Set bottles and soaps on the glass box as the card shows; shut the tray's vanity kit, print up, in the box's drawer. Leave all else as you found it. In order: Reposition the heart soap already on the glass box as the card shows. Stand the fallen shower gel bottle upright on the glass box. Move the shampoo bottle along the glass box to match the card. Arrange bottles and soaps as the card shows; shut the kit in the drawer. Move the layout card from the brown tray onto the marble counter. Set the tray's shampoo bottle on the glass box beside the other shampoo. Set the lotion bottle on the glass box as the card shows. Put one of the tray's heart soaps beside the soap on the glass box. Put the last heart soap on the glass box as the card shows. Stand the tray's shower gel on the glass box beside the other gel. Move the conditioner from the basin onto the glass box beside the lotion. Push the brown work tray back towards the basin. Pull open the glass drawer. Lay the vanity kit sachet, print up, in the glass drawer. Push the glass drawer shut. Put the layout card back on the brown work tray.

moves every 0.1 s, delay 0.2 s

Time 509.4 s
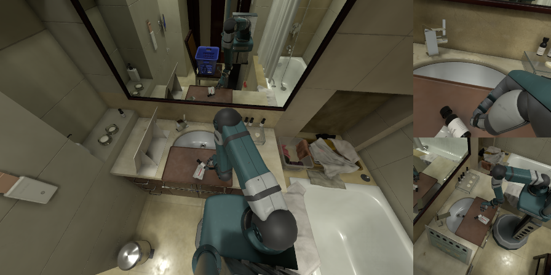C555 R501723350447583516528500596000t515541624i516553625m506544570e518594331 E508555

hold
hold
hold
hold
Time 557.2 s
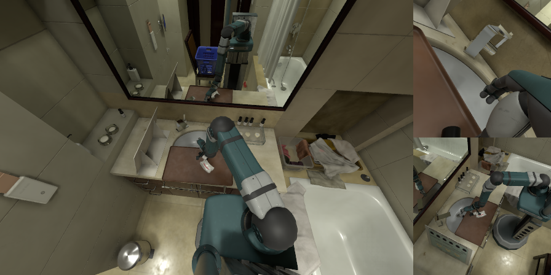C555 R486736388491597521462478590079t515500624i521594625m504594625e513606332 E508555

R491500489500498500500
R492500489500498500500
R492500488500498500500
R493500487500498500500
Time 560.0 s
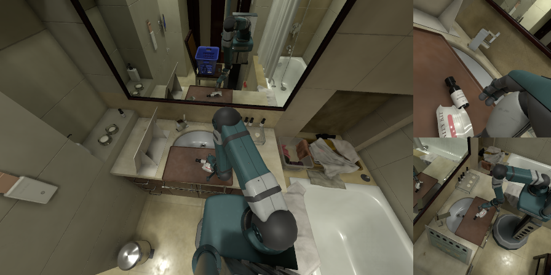C555 R506725348491597521466477591059t515509624i521583625m504584625e516595331 E508555

R501508502515493496500t500503500i500497500m500498500
R501510501510496497500t501517498i500487499m500492499
R500513501506498498500t500497500i500502500m500498500
R500514501
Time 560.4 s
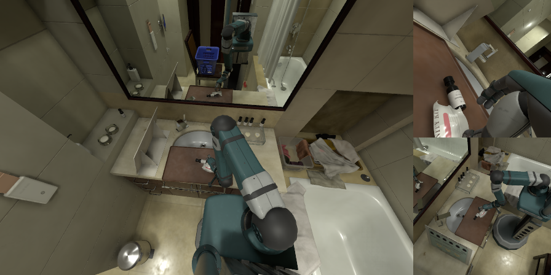C555 R506729350494591540456461581046t515518624i521577625m504580625e515607333 E508555

R500514500
R500513500
R500512499
R500507500
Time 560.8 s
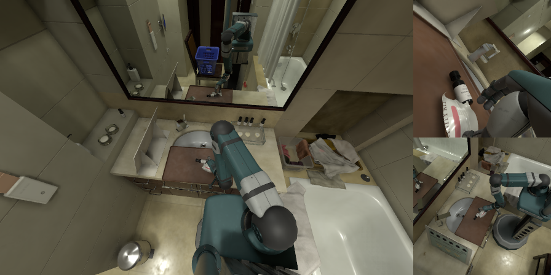C555 R506735350494590542455460580049t515515624i521579625m504579625e515614333 E508555

hold
hold
R500502500
R500504500t500498501
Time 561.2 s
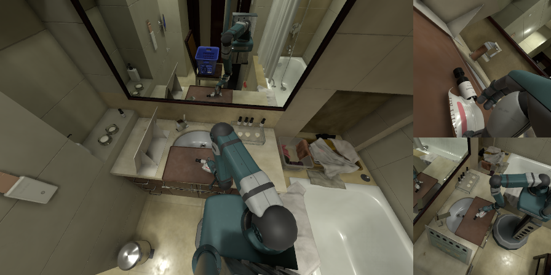C555 R506736350494590542455460580049t515516624i521580625m504579625e515616333 E508555

R500504500t500497501
Rt500496501
R500504501t500495501
Rt500494500
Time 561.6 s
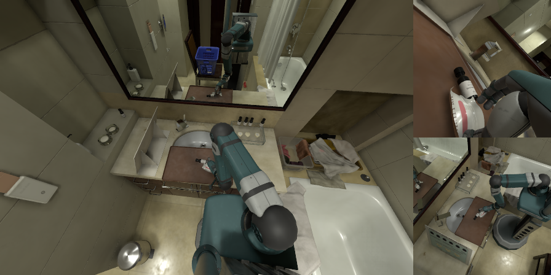C555 R506737350494591542455460580047t515517624i521580625m504579625e515616334 E508555

Rt500493500
Rt500492500
Rt500492501
Rt500491501
hold
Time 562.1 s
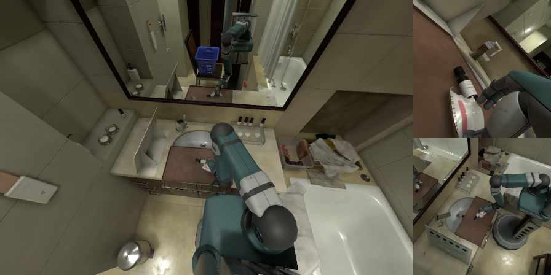C555 R506737350494591542455460580047t514517624i521580625m504579625e515616334 E508555

Rt501490501
Rt501489500m500501500
R498504501501499500500t502484500i500504500m500504500
R497503502501498498500t502487500i500501500m500501500
R496502503501497497500t502479499i500508500m500507500
R496502503501497497500t502483499i500501500m500502500
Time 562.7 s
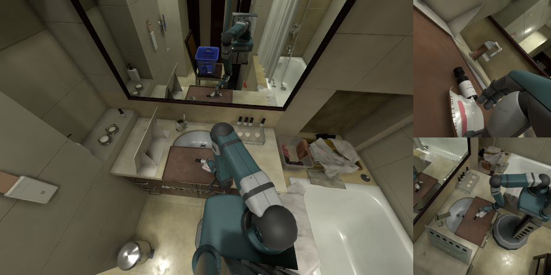C555 R506736351494590542455460580052t514514624i521581625m504581625e515615334 E508555

R496502503501497497500t502475498i500510500m500510500
R496503503500498498500t502480498i500503500m500503500
R496503503500498498500t502473495i500511500m500511500
R497503502500498498500t501477495i500504500m500504500
